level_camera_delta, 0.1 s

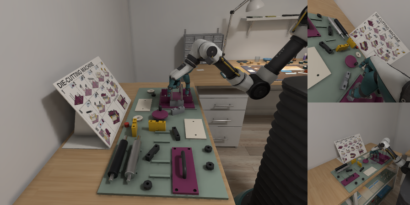R 99 339 786, -5 100 4, -96 -4 -29, 51, tips 15 2 125, 15 92 126, 6 44 74, -10 40 66, -22 39 60. Base. Camera 455, -2 44 90, 100 4 0

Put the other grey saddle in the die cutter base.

R500522496511490501501t500500500i500500500m500500500r500500500l500500500 B500500500
